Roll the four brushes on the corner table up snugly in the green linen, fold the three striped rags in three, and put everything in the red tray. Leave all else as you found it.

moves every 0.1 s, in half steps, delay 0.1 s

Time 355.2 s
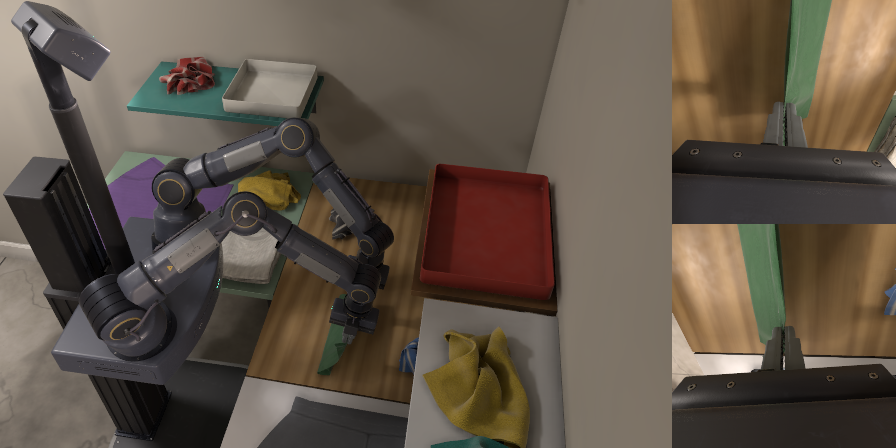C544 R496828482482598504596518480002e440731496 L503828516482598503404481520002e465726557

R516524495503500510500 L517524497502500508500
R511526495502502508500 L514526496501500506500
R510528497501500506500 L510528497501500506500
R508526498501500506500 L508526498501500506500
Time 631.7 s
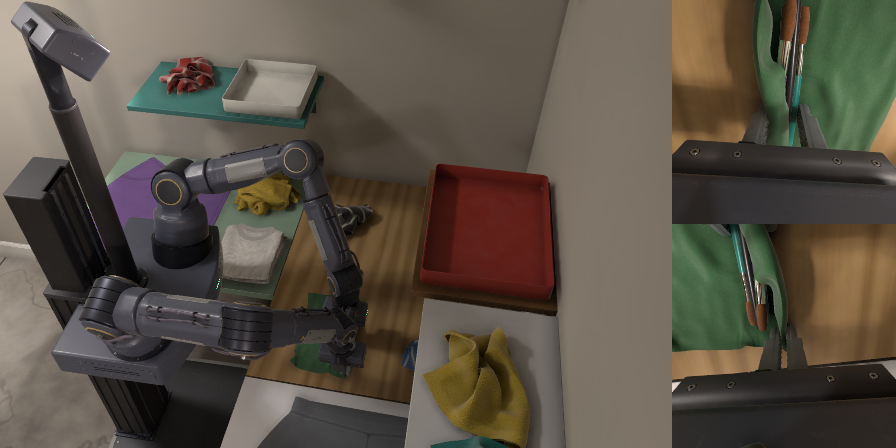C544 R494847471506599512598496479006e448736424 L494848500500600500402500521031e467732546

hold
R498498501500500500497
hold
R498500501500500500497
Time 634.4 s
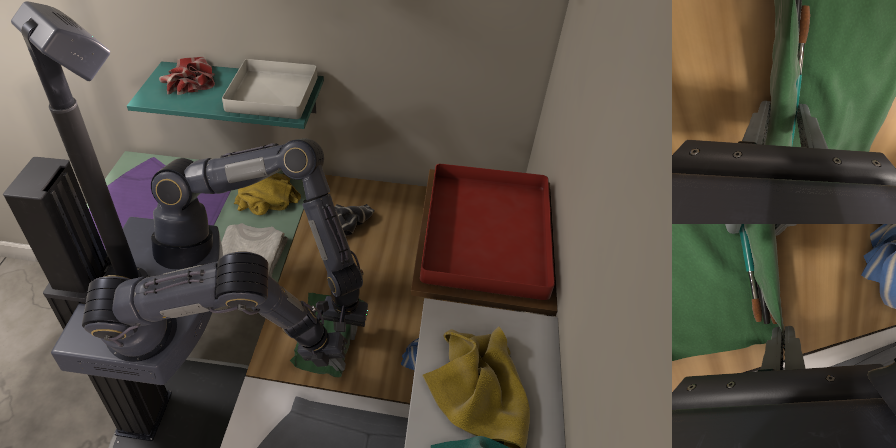C544 R491842471544590503589458482002e446720438 L494848500500600500402500521031e467732546

R489498505495500477500
R487500506495500480500
R484502505496500481500
R485502502497500483510
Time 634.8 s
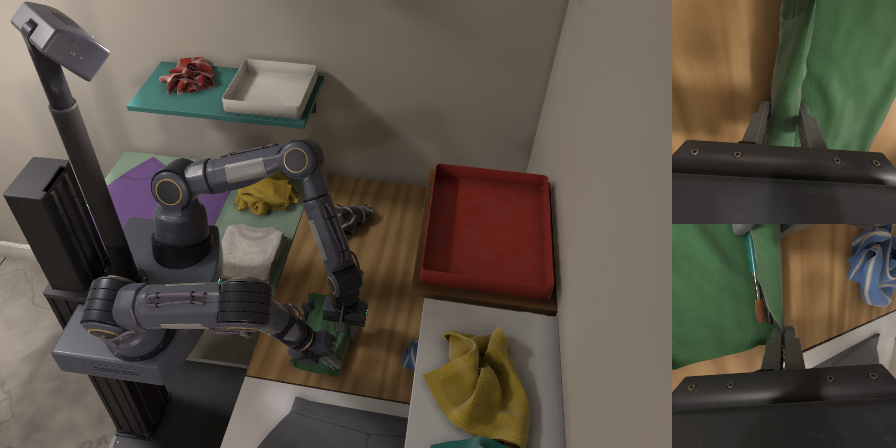C544 R488842472559581501580442483002e448728431 L494848500500600500402500521031e467732546

R488504503499500491506
R490504503501500497510
R492504502501500502500
R492504502499500503506
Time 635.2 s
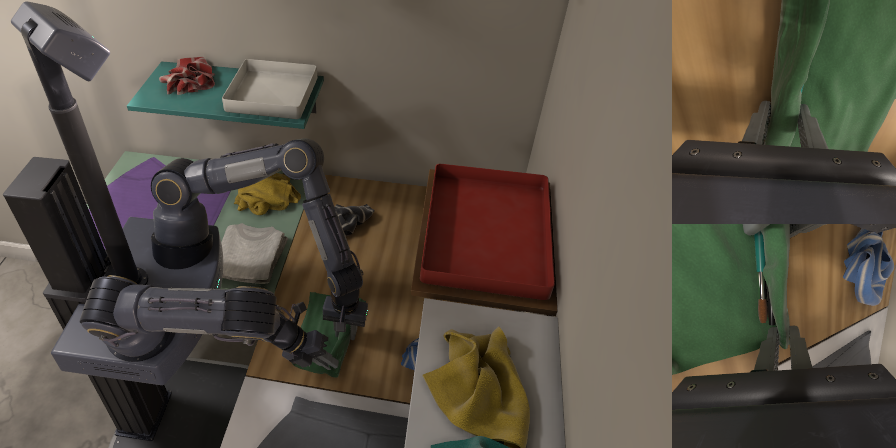C544 R486843473565576500575436484012e449732430 L494848500500600500402500521031e467732546

R496502500499500503500
R496502500
R497500499501500502500
hold
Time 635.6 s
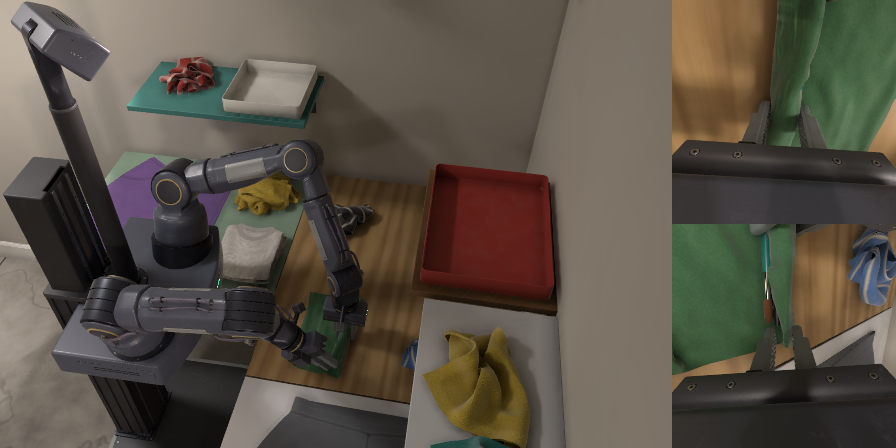C544 R485844473563577500576438484018e449733431 L494848500500600500402500521031e467732546

hold
hold
R496500500500500504500
R494500501502500511500
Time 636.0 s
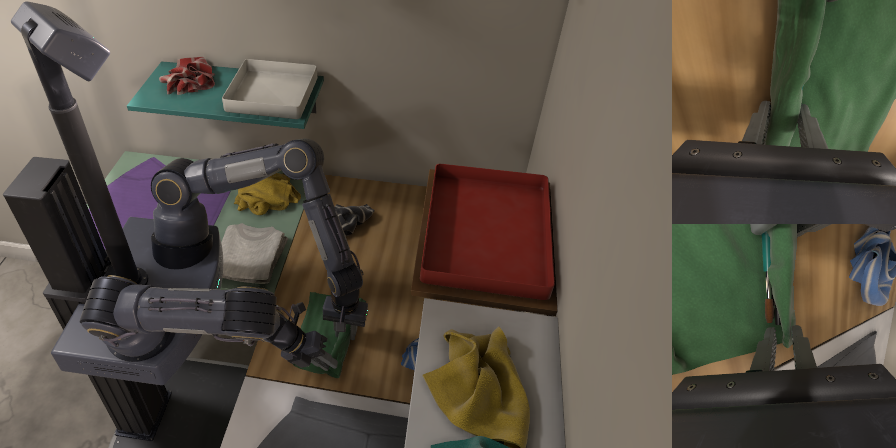C544 R485844473562578501577438484018e449732430 L494848500500600500402500521031e467732546

R490500503503500512500
R486500504503500512500
R485500502502500511500
R485500502502500511503
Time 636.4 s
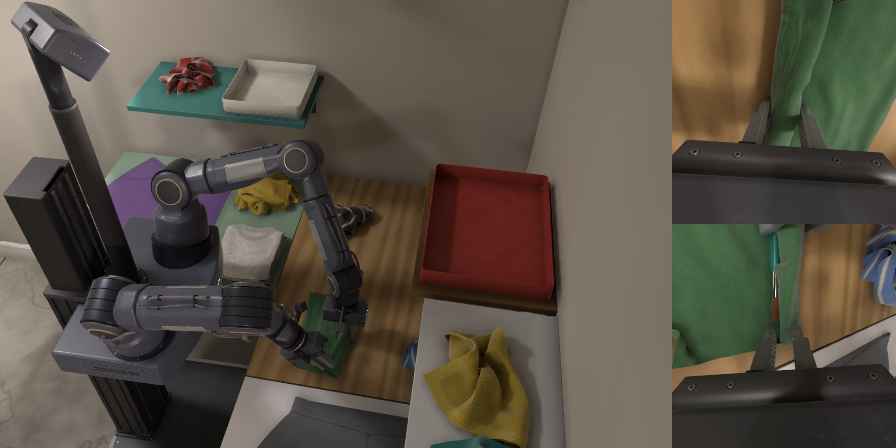C544 R483844473555583502582446482018e448729431 L494848500500600500402500521031e467732546

R483502503503500512500
R483500503503500512505
R485496498503500512500
R483490492503500512503
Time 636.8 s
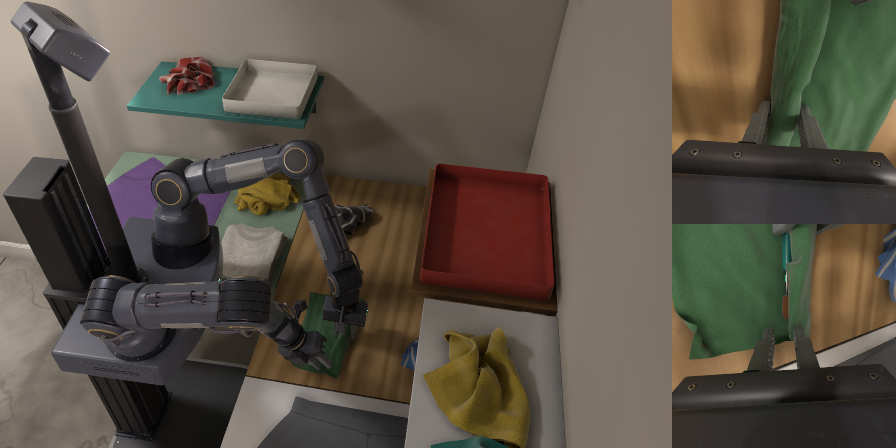C544 R480844474548588503587453482023e448727432 L494848500500600500402500521031e467732546

R483486484503500512500
R486484481504500514514
R493484476512498516500
R501482474519496516514e474460492
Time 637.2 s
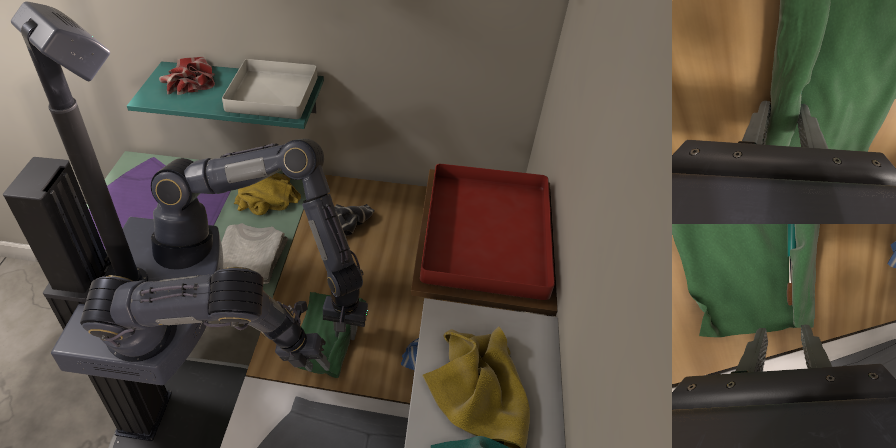C544 R477842471539592506591463481039e444720431 L494848500500600500402500521031e467732546

R505482469522496517500e477454516
R510480470521494515514e488452561
R516476469523496514500e496460589
R516476469523496514514e503480578
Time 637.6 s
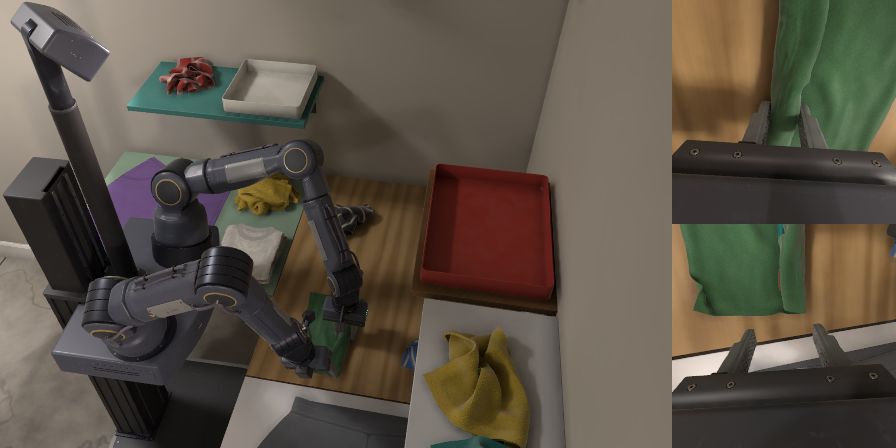C544 R479838464527594522595477479066e440711434 L494848500500600500402500521031e467732546

R514480473523496514500
R509484476521496515500
R503492486
hold
